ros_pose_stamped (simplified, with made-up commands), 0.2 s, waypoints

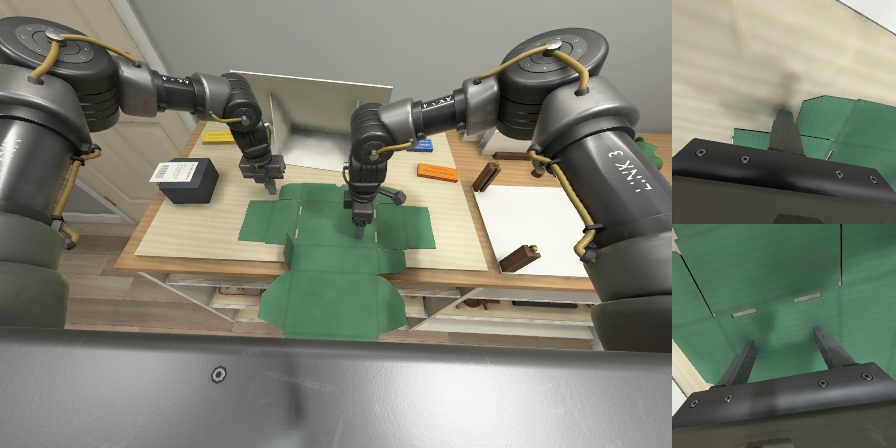R 482 -48 27, 0 0 -100, -100 2 0, 79. L 587 214 26, 0 -4 -100, -2 -100 4, 0. Base. Head 2 57. Camera 117 3 580, 54 2 -84, 4 -100 0
right_pose: {position: {x: 0.4816, y: -0.0484, z: 0.0268}, orientation: {x: 0.701, y: -0.713, z: 0.002, w: 0.001}}
right_gripper: {position: 0.0793}
left_pose: {position: {x: 0.5871, y: 0.2140, z: 0.0260}, orientation: {x: 1.000, y: -0.009, z: 0.001, w: 0.018}}
left_gripper: {position: 0.0000}
base: {forward: 0.0000, left: 0.0000, turn_left: 0.000}
head: {pan: 0.036, tilt: 1.003}

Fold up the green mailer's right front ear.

right_pose: {position: {x: 0.4827, y: -0.0484, z: 0.0177}, orientation: {x: 0.701, y: -0.713, z: 0.002, w: 0.001}}
right_gripper: {position: 0.0800}
left_pose: {position: {x: 0.5888, y: 0.2090, z: 0.0206}, orientation: {x: 1.000, y: -0.009, z: 0.001, w: 0.018}}
left_gripper: {position: 0.0003}
